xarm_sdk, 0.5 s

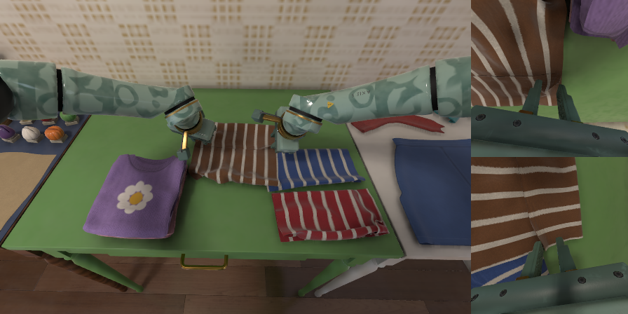R 625 -117 838, 48 13 -87, 88 -3 48, 24. L 631 107 838, 43 -4 -90, 30 95 10, 26. Base. Head 0 50. Camera 169 0 1305, 64 0 -77, 0 -100 0
right.set_servo_cartesian([625.0, -117.2, 838.3, 150.9, -7.2, 91.9])
right.set_gripper_position(183)
left.set_servo_cartesian([630.8, 106.8, 838.3, 173.7, 24.8, 159.8])
left.set_gripper_position(204)
base.move(0.0, 0.0, 0.0)
head.move(0.0, 50.0)

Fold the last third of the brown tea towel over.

right.set_servo_cartesian([625.8, -117.3, 865.9, 154.9, -7.3, 91.6])
right.set_gripper_position(237)
left.set_servo_cartesian([630.8, 107.9, 866.3, 178.4, 24.4, 170.0])
left.set_gripper_position(227)
base.move(0.0, 0.1, 0.0)
